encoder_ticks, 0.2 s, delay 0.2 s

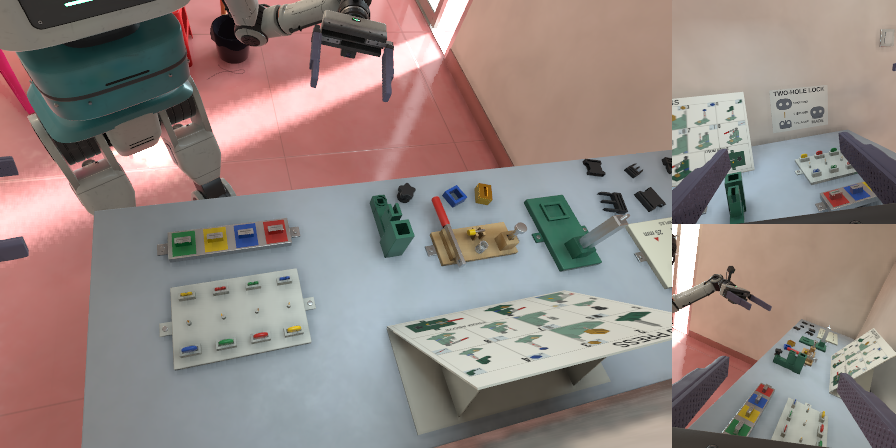R joints 4 64 14 110 -42 73 -69, 404 -231 1089, 20 96 -20, 97 -17 16, 128. L joints -16 21 49 128 -75 74 -45, 398 317 1025, 76 -64 -7, -64 -76 7, 128. Torso joints 327. Base. Camera 799 -139 1538, -31 41 -86, 61 77 15
2098,2779,2204,3297,1571,2876,1262,128,1862,2285,2610,3499,1193,2887,1537,128,327,0,0,2048

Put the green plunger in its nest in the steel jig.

2186,2768,2073,3314,1488,2823,1353,128,1863,2285,2610,3499,1194,2888,1537,128,327,0,0,2048
